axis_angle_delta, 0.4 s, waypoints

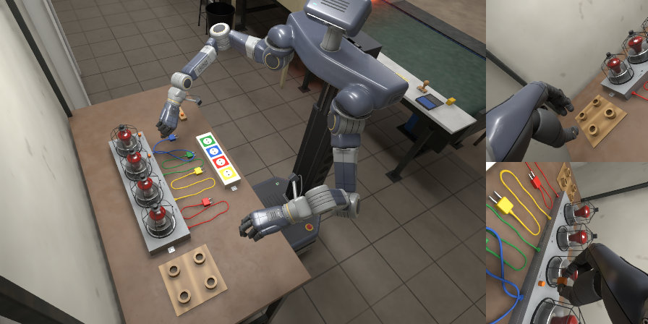R 597 -259 167, 54 -18 -82, 31 95 0, 2, tips 15 34 124, 16 59 125, 7 45 63, -10 43 56, -22 42 51. L 516 351 278, 32 -10 -94, -90 27 -34, 25, tips 15 -27 125, 24 -66 125, 6 -67 125, -10 -40 66, -21 -39 59. Base. Camera 778 667 1117, -34 -52 -78, -87 48 6

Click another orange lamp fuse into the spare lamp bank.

right position: 6.4 11.8 -4.8; rotation: 0.01 -0.01 1.00 25.1; gripper: 0.0; thumb: 0.2 1.4 -0.4; index: 0.2 -1.3 -0.5; middle: 0.0 0.0 0.0; ring: 0.0 0.0 0.0; little: 0.1 -0.1 0.0
left position: 0.0 0.0 0.0; gripper: 2.5; thumb: 0.0 0.0 0.0; index: 0.0 0.0 0.0; middle: 0.0 0.0 0.0; ring: 0.0 0.0 -0.1; little: 0.1 0.0 0.0
base: 0.0 0.0 0.0
